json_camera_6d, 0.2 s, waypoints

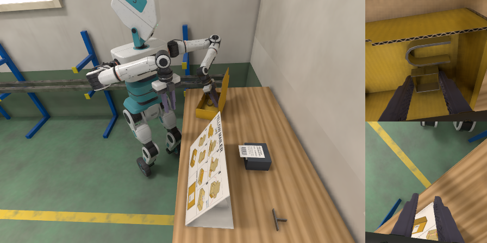R -64 -67 954, 7 75 65, 79 -44 42, 31. L 250 -131 1341, 48 76 44, 35 -63 70, 49. Base. Camera 820, -7 -75 -65
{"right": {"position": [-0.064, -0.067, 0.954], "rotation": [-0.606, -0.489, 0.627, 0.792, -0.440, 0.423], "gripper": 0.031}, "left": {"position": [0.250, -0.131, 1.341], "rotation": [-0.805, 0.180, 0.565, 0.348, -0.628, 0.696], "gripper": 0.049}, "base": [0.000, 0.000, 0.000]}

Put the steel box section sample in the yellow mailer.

{"right": {"position": [-0.064, -0.066, 0.955], "rotation": [-0.606, -0.489, 0.627, 0.792, -0.440, 0.423], "gripper": 0.031}, "left": {"position": [0.251, -0.129, 1.343], "rotation": [-0.801, 0.183, 0.570, 0.348, -0.632, 0.692], "gripper": 0.061}, "base": [0.000, 0.000, 0.000]}
